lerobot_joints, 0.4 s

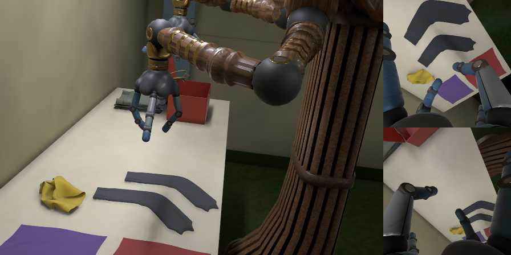R joints 61 91 -83 127 95 -95 -34, 540 -247 399, 0 0 -100, -18 98 0, 70, tips 0 -45 179, 146 0 158, 0 45 178, -145 0 158. L joints 80 79 -90 127 81 -96 47, 514 394 298, 0 0 -100, -100 -1 0, 45, tips 0 32 179, 146 0 157, 0 -32 179, -146 0 158. Torso joints 453. Base. Camera 323 1559 739, 6 -94 -35, -99 -10 9
{"right_j1.pos": 60.7, "right_j2.pos": 90.9, "right_j3.pos": -82.9, "right_j4.pos": 127.2, "right_j5.pos": 94.8, "right_j6.pos": -94.7, "right_j7.pos": -33.6, "right_grip.pos": 36, "right_thumb_x.pos": 0.0, "right_thumb_y.pos": -44.8, "right_thumb_z.pos": 178.7, "right_index_x.pos": 145.7, "right_index_y.pos": 0.2, "right_index_z.pos": 157.8, "right_middle_x.pos": 0.0, "right_middle_y.pos": 44.9, "right_middle_z.pos": 178.4, "right_ring_x.pos": -145.4, "right_ring_y.pos": 0.1, "right_ring_z.pos": 157.7, "left_j1.pos": 79.7, "left_j2.pos": 78.7, "left_j3.pos": -90.4, "left_j4.pos": 127.0, "left_j5.pos": 80.8, "left_j6.pos": -96.3, "left_j7.pos": 47.4, "left_grip.pos": 23, "left_thumb_x.pos": 0.0, "left_thumb_y.pos": 32.2, "left_thumb_z.pos": 178.9, "left_index_x.pos": 146.5, "left_index_y.pos": 0.2, "left_index_z.pos": 157.0, "left_middle_x.pos": 0.0, "left_middle_y.pos": -32.4, "left_middle_z.pos": 179.0, "left_ring_x.pos": -145.8, "left_ring_y.pos": 0.0, "left_ring_z.pos": 157.5, "t1.pos": 453.4, "forward.pos": 0.0, "left.pos": 0.0, "turn_left.pos": 0.0}

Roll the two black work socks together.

{"right_j1.pos": 60.7, "right_j2.pos": 90.9, "right_j3.pos": -82.9, "right_j4.pos": 127.2, "right_j5.pos": 94.8, "right_j6.pos": -94.7, "right_j7.pos": -33.7, "right_grip.pos": 36, "right_thumb_x.pos": 0.0, "right_thumb_y.pos": -44.7, "right_thumb_z.pos": 178.8, "right_index_x.pos": 144.9, "right_index_y.pos": 0.2, "right_index_z.pos": 157.9, "right_middle_x.pos": 0.0, "right_middle_y.pos": 44.9, "right_middle_z.pos": 178.7, "right_ring_x.pos": -145.2, "right_ring_y.pos": 0.1, "right_ring_z.pos": 158.0, "left_j1.pos": 79.7, "left_j2.pos": 78.8, "left_j3.pos": -90.4, "left_j4.pos": 127.1, "left_j5.pos": 80.8, "left_j6.pos": -96.3, "left_j7.pos": 47.5, "left_grip.pos": 23, "left_thumb_x.pos": 0.0, "left_thumb_y.pos": 32.2, "left_thumb_z.pos": 178.9, "left_index_x.pos": 146.6, "left_index_y.pos": 0.2, "left_index_z.pos": 156.5, "left_middle_x.pos": 0.0, "left_middle_y.pos": -32.4, "left_middle_z.pos": 179.0, "left_ring_x.pos": -145.8, "left_ring_y.pos": 0.0, "left_ring_z.pos": 157.6, "t1.pos": 453.4, "forward.pos": -2.8, "left.pos": 102.8, "turn_left.pos": 0.0}
